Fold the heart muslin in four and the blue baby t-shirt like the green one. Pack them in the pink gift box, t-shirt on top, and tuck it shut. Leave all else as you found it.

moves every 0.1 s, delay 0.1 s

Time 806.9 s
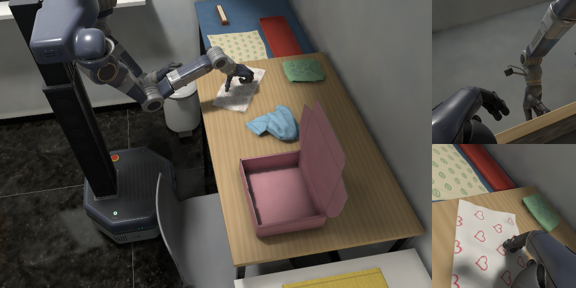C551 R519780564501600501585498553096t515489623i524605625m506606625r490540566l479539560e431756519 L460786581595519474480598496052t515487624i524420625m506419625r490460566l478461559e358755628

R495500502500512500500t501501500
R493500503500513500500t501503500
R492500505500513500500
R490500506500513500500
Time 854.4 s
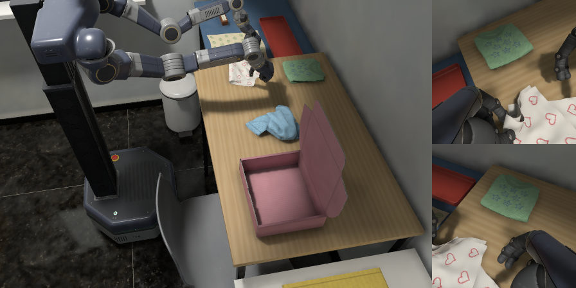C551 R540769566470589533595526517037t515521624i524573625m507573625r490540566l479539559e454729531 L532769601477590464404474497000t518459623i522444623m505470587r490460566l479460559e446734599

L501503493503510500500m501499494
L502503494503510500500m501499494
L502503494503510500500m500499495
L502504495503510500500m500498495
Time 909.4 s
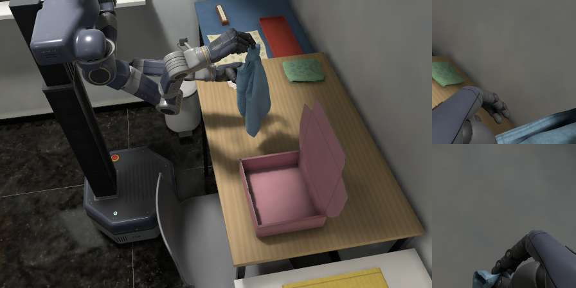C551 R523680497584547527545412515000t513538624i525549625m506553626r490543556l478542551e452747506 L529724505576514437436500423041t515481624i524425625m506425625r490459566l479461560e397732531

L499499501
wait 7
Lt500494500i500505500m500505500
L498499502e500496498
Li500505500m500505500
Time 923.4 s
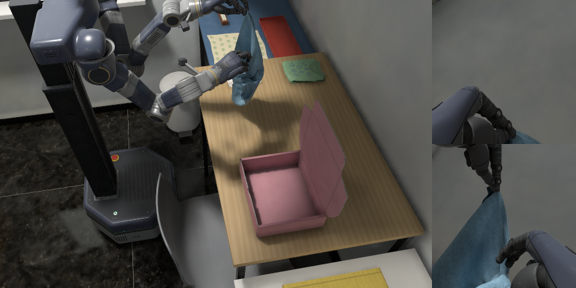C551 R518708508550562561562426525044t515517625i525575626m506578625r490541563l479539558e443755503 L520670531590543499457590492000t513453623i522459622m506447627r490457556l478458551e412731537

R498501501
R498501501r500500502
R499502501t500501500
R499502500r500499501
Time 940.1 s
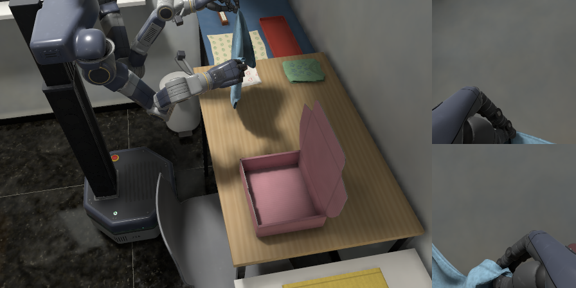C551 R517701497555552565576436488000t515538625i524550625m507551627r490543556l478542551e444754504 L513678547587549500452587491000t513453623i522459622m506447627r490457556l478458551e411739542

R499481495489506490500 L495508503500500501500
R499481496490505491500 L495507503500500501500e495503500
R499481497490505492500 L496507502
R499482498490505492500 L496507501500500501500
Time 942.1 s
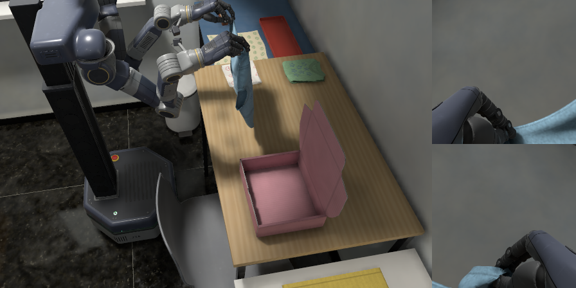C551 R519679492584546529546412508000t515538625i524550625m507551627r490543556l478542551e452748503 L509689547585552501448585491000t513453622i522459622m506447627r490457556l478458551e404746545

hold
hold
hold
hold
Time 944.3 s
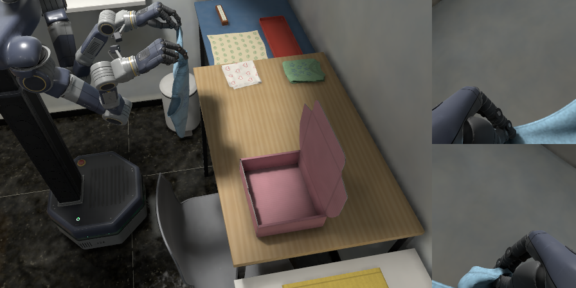C551 R473679484584546529546412508000t515538625i524550625m507551627r490543556l478542551e406748494 L463689538585552501448585491000t513453622i522459622m506447627r490457556l478458551e358746536

hold
hold
hold
hold
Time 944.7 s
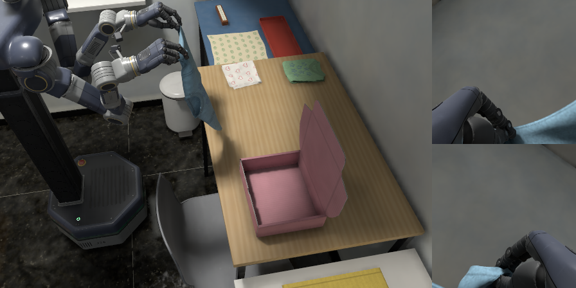C551 R472679484584546529546412508000t515538625i524550625m507551627r490543556l478542551e406748494 L463689538585552501448585491000t513453622i522459622m506447627r490457556l478458551e358746536

hold
hold
hold
hold
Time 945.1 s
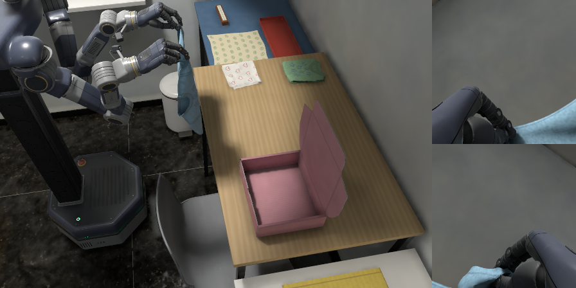C551 R473679484584546529546412508000t515538625i524550625m507551627r490543556l478542551e406748494 L463689538585552501448585491000t513453622i522459622m506447627r490457556l478458551e358746536

hold
R499500501 L499501501
R500507501 L499507501
R500515501499500501500 L499514501
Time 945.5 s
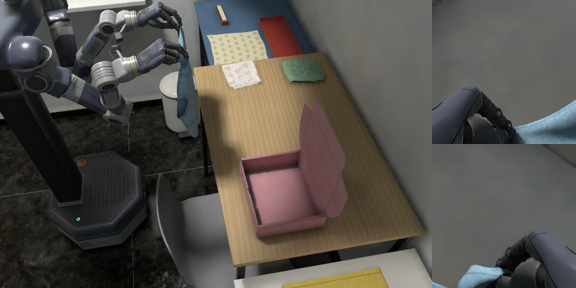C551 R472679484584546529546412508000t515538625i524550625m507551627r490543556l478542551e406748494 L463689538585552501448585491000t513453622i522459622m506447627r490457556l478458551e358746537

R500523501499501502500 L499520502500499501500
R501527501499501502500 L499525502
R501530501499501502500 L500528502501499501500
R502530502499501502500 L500528502501499501500
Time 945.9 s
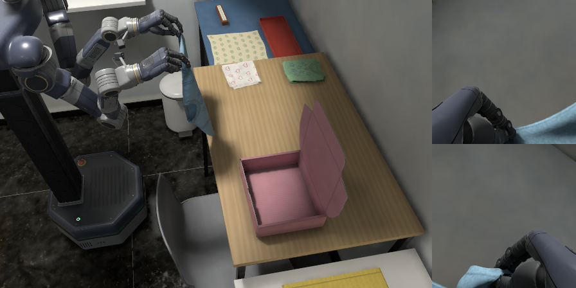C551 R473689484583549528548413508000t515538625i524550625m507551627r490543556l478542551e398754494 L463698538585553502447584491000t513453622i522459622m506447627r490457556l478458551e354751541

R502530502499501502500 L500527502500499501500
R503530502499500502500 L501527502500499501500
R505529502499500502500 L502527502500499502500
R507528502499501502500 L503527502500499502500e492506507
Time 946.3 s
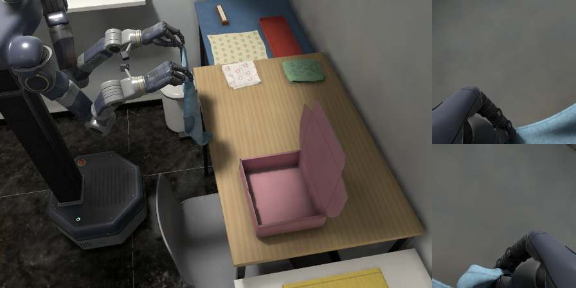C551 R475702484582552526551415509000t515538625i524550625m507551627r490543556l478542551e386761493 L464710539584554503446584490000t513453622i522459622m506447627r490457556l478458551e349756547

R509528502499501503500 L505527502500499502500e493504506
R511528503499501503500 L507527502500499502500
R513527503499501503500 L508526503500499502500
R513526503499501503500 L509525503500499502500
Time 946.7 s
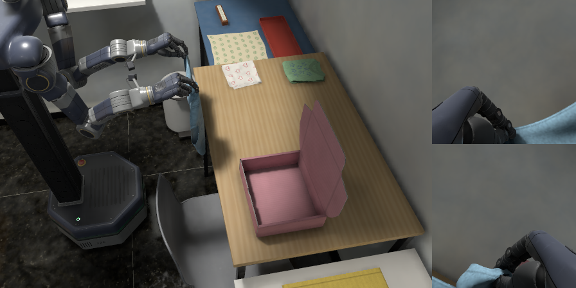C551 R479715484580555524555417510000t515538625i524550625m507551627r490543556l478542551e377764492 L467722540582557504444582490000t513453622i522459622m506447627r490457556l478458551e346758551

R513526503499501503500 L510525503500499503500
R513526503498501503500 L510525503500499503500
R514525503498501503500 L510524503500499503500
R515525503499501503500 L511524503
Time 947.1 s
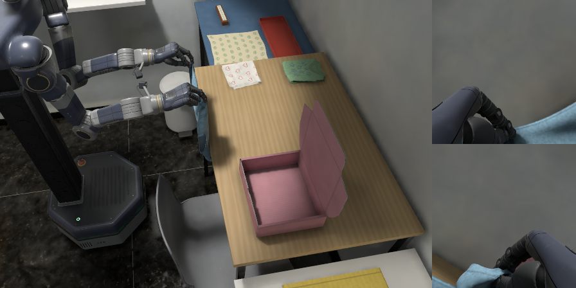C551 R485727486577559522559420511000t515538625i524550625m507551627r490543556l478542551e374765491 L471734541580560506441580489000t513452622i522459622m506447627r490457556l478458551e347759552

R516525504499500503500 L512524503500500502500
R517523504499500503500 L513524504501500503500
R519521504499501503500e510497506 L515522503500499503500e509495492
R520520504499501503500 L516520503500499503500
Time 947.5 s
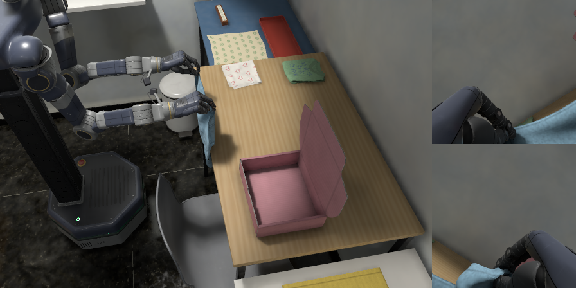C551 R493739487574563521563423512000t515538625i524550625m507551627r490543556l478542551e375765491 L477745542577563506437577489000t513452622i522459622m506447627r490457556l478458551e349759553

R521520505499500503500 L517518503500500503500
R522519504499500503500 L519517505500500503500
R523518505499501503500 L520517505500499503500
R522518505499501503500 L521517504499499503500
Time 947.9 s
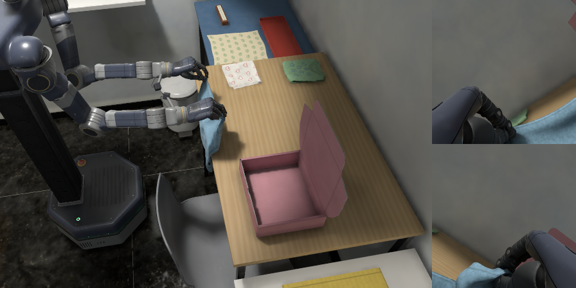C551 R503748489571567520566426512000t515538625i524550625m507551627r490543556l478542551e381763494 L485754543574567507434574488000t513452622i522459622m506447627r490457556l478458551e354757550

R522519504499501503500 L521517504499500504500
R521518504499501503500 L519515504500500503500
R516513504499500502500 L514511503500500502500
R509507502 L508506502500500501500
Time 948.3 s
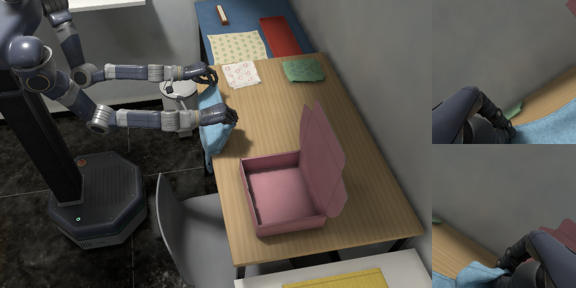C551 R513757491568571518570430512000t515538625i524550625m507551627r490543556l478542551e388760495 L494762545570571507430570487000t513452622i522459622m506447627r490457556l478458551e363753548

R503502501 L503502501
R499499501500500500500
hold
hold
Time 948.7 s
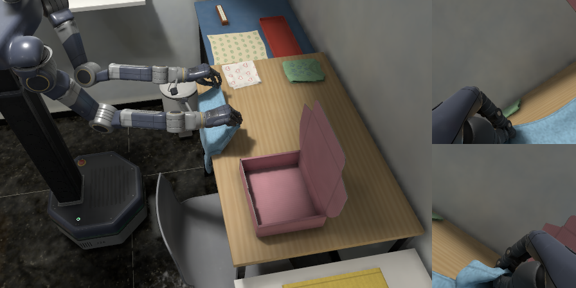C551 R515759491567572518571430513000t515538625i524550625m507551627r490543556l478542551e390759494 L497764545569572507429570487000t513452622i522459622m506447627r490457556l478458551e365752549

hold
hold
hold
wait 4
B503500500
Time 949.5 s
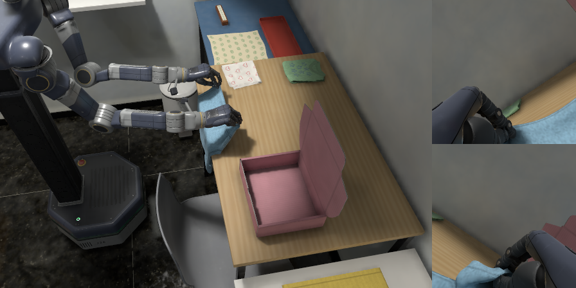C551 R515759491567572518571430513000t515538625i524550625m507551627r490543556l478542551e390759494 L497764545570572507430570487000t513452622i522459622m506447627r490457556l478458551e365752549

B512500500
B524500500
B535500499
B543500499
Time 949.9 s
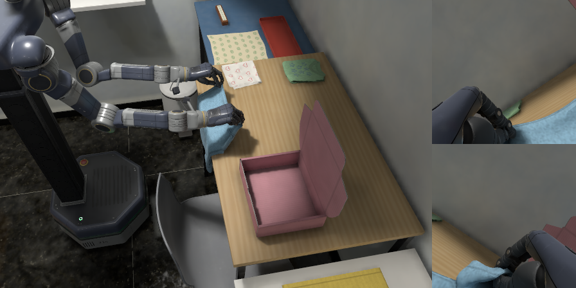C551 R519759492568571518570430513000t515538625i524550625m507551627r490543556l478542551e395759495 L501763546570571507430570487000t513452622i522459622m506447627r490457556l478458551e370752550

B548500500
B549500500
L497498500 B547500499
L496498500500500500500 B543500499
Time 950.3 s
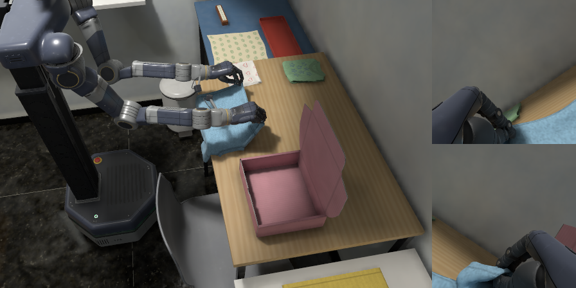C551 R541760495567572518571431513000t515538625i524550625m507551627r490543556l478542551e415759499 L522764550569572507429570487000t513452622i522459622m506447627r490457556l478458551e390752553

B536501500
B527501500
B516500500
hold
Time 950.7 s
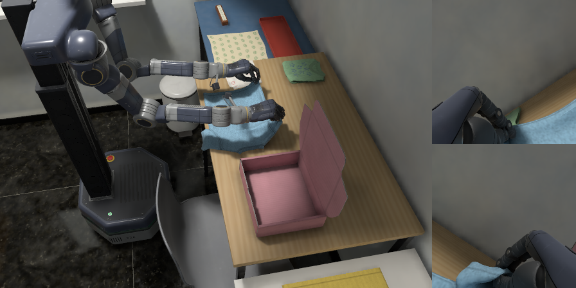C551 R556760498567572517571431513000t515538625i524550625m507551627r490543556l478542551e430759502 L538764552569572507429569487000t513452622i522459622m506447627r490457556l478458551e406752556

hold
hold
hold
hold
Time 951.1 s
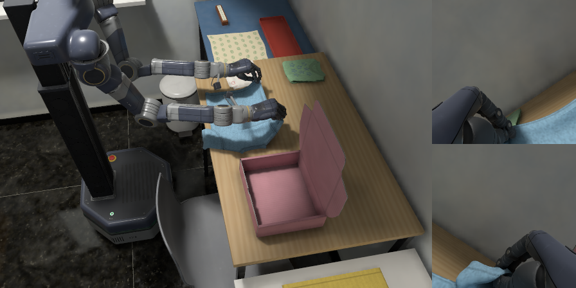C551 R556759498568572518570430513000t515538625i524550625m507551627r490543556l478542551e432759502 L538763552570571507430570488000t513452622i522459622m506447627r490457556l478458551e407752556

hold
hold
hold
hold
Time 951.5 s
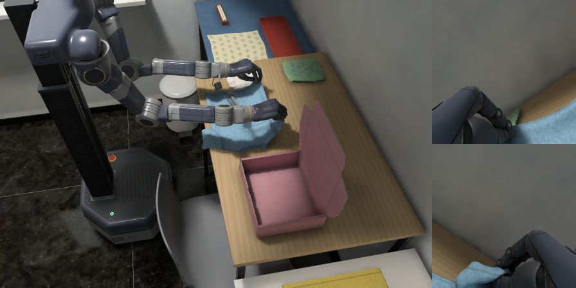C551 R557760498567572518571430513000t515538625i524550625m507551627r490543556l478542551e432759502 L539764553569572507429569487000t513452622i522459622m506447627r490457556l478458551e407752556

hold
hold
R497503500 L500502502
R493505499 L500504502
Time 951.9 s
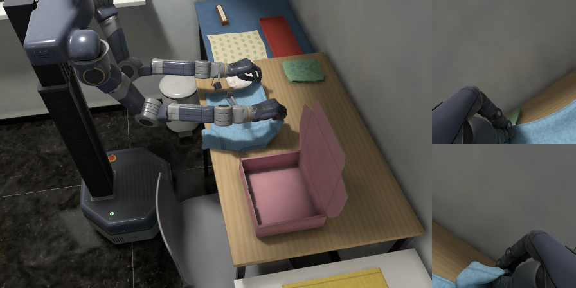C551 R557759498567572517571430513000t515538625i524550625m507551627r490543556l478542551e432759502 L539764553569572507429570487000t513452622i522459622m506447627r490457556l478458551e407752556

R487503498 L499506503
R483500498 L498507503
R481498498 L494506503
R481497498 L490502501
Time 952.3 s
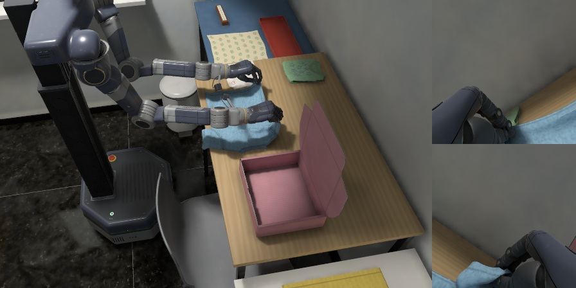C551 R553761497568572517571430513000t515538625i524550625m507551627r490543556l478542551e428761501 L539767553569572507429570487000t513452622i522459622m506447627r490457556l478458551e407753558

R482498497 L488500500
R482500497 L488500500
R482503498 L489501500
R482505498 L489502500
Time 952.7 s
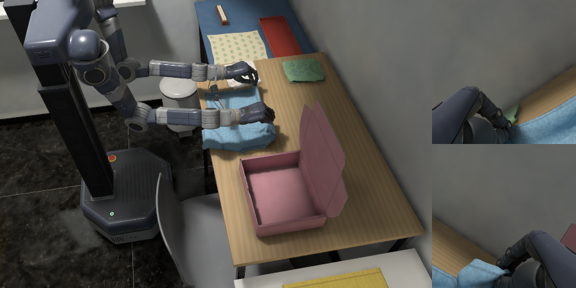C551 R545761495568572517571430513000t515538625i524550625m507551627r490543556l478542551e421764500 L535768553569572507429570487000t513452622i522459622m506447627r490457556l478458551e403755559

R482506498 L489503500
R483507498 L490503500
R484508498 L490504499
R485509498 L490504499
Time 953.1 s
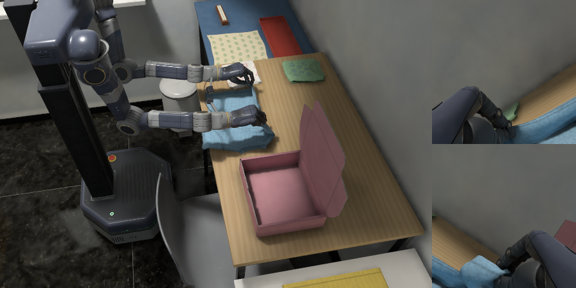C551 R538764494568572517571430513000t515538625i524550625m507551627r490543556l478542551e413766498 L531769553569572507429570487000t513452622i522459622m506447627r490457556l478458551e400757560

R485510498 L490505499
R486512499 L490505499
R487513499 L490506500
R488512499 L491506500
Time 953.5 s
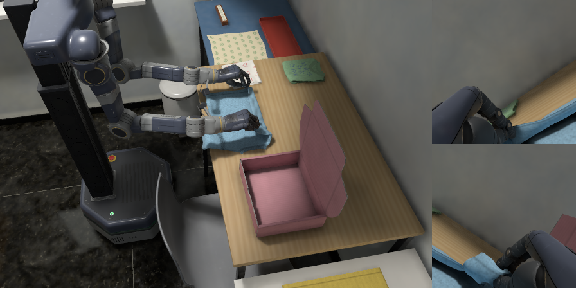C551 R532768493568572517571430513000t515538625i524550625m507551627r490543556l478542551e406767495 L527771552569572507429570487000t513452622i522459622m506447627r490457556l478458551e396759562

R490508499 L493504500
R493505499 L495502500
hold
L499500500
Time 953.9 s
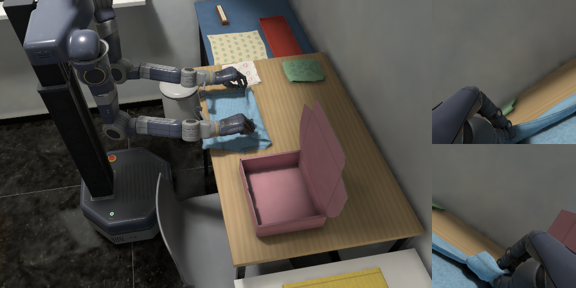C551 R528773492568572517571430513000t515538625i524550625m507551627r490543556l478542551e401768494 L524773552569572507429570487000t513452622i522459622m506447627r490457556l478458551e394761564

hold
hold
R500498501t506545474 L499498501t508466478i495513492
Rt504533483i497490494m498486489r500499502l500499501 L500498501t506479488i498504497m499514490r500501502l500501501e501497495
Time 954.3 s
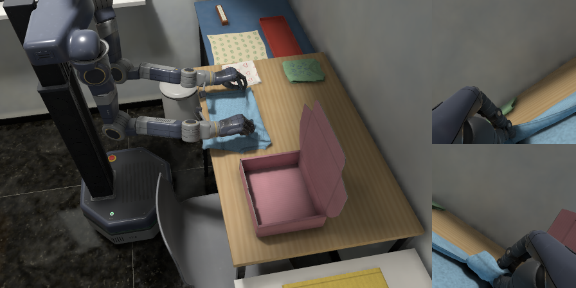C551 R528773492567572517571430513000t515538625i524550625m507551627r490543556l478542551e401768494 L524774551569572507429570487000t513452622i522459622m506447627r490457556l478458551e394761564

R501497501t501506495i500508500m499506497r500498506l500499503 L501498501t503504499i502487502m500497496r500501504l500501503
R501497501t500486499i501519500m500519499l501498507 L501497500t502524502i503474503m501486498r500502508l501503506
R501497501t500481500i501519501m500519499l501499504 L501497501t502530504i503473504m503483499r500501505l501502507
R501497501t500481501i499516500m500516500r500500502 L501497502t503533505i501480503m502484500
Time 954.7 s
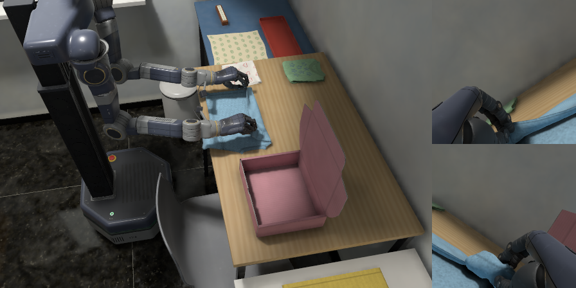C551 R528772492567572517571430513013t515534623i524562625m506563625r490541561l478540556e402767494 L525773551569572507429570487006t514461622i524443624m506438625r490459562l479461556e394760563

R501497501t500492501i499506501m500505500r500500502l500500502 L501498502t501511501i499492500m501493500r500500502
R501497501t500499500i499501500 L501497501t500501500m500499500r500500502
Rr500500502 L501497500t500496500m499502500r500500502
R500498501t500501500m500499500r500500502l500500501 L500497501
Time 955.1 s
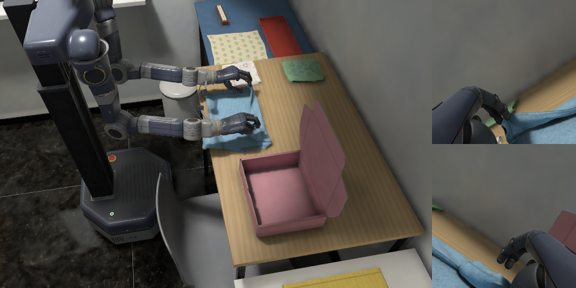C551 R529771492567572517571430513035t515522624i524572625m506572625r490541564l478540558e403767494 L526772552569572507429570487036t515479625i524429625m507428625r490459565l479461559e395759562

R499497501 L498498501t500499500r500501501
R496497500r500500502 L496498501
R493499500l501500501 L493499500
R490500499 L490500499
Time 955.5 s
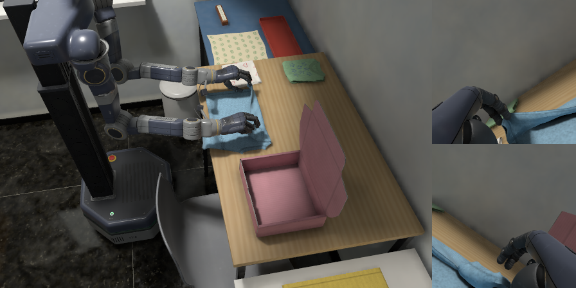C551 R529771492567572517571430513034t515523624i524571625m506571625r490541566l478540559e403767494 L525771552569572507429570487034t515478625i524429625m506428625r490460566l479461559e395759562

R488500499 L488500499
R486500499 L486501499
R486500499 L486500498
R486499499r500499500 L486499498
